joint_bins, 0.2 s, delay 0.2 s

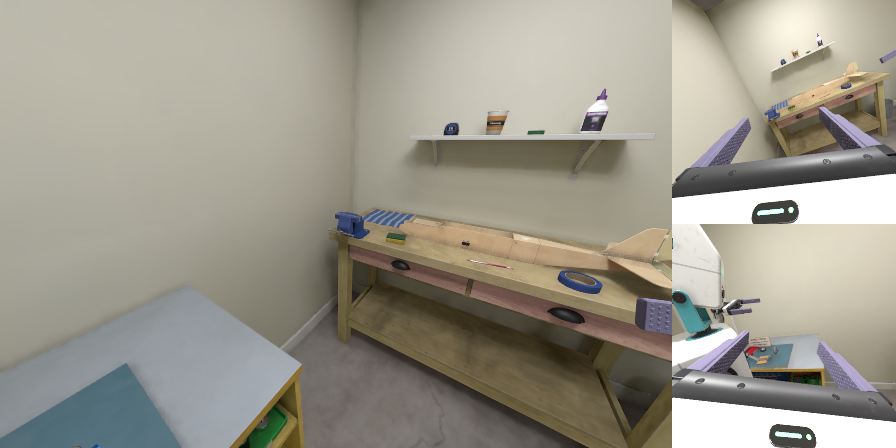R joints -1 45 89 138 -33 91 20, 195 -262 429, 54 84 -7, 78 -53 -33, 128. L joints 6 59 62 139 -63 71 -9, 327 247 468, 70 -71 -7, -70 -67 -25, 128. Torso joints 378. Base. Camera 162 -18 537, 92 -19 -35, -20 -98 0

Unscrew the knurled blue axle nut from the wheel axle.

128 128 128 128 128 128 128 255 128 128 128 128 128 128 128 255 128 136 128 128
